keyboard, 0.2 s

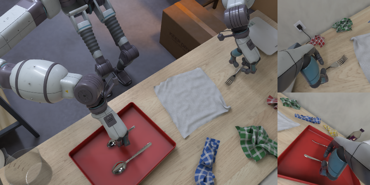R -81 906 326, 0 100 0, 56 -1 -83, 5, tips 24 39 133, 27 75 135, 8 55 92. L 464 907 651, 0 100 -1, -74 0 67, 6, tips 25 -39 133, 27 -76 134, 9 -54 92. Base. Camera 1790, 0 87 50, 100 0 0

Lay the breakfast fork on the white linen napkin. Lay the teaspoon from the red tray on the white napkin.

R> f1 e1 thumb 0 -1 1 index 0 2 0 L> f1 thumb -1 -1 1 index 0 -1 1
